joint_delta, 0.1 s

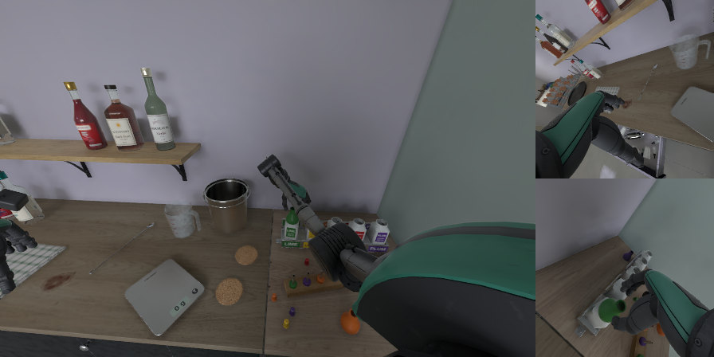R joints 44 24 -5 62 -17 -114 95, 504 -491 192, 0 0 -100, -44 -90 0, 49, tips 16 15 125, 23 79 126, 6 78 126, -10 40 66, -21 39 60. L joints 45 22 -18 97 23 -97 20, 572 207 321, 0 0 -100, -100 0 0, 96, tips 15 12 123, 21 -106 124, 4 -106 125, -13 -107 122, -28 -104 102. Torso joints 430. Base. Head -36 29. Camera 76 -53 656, 71 -51 -49, -58 -81 0

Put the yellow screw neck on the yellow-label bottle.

R463473590586411490393497t499502499i500499499m500498499r500500501l500500500 L500500499500499500500500 B500500500
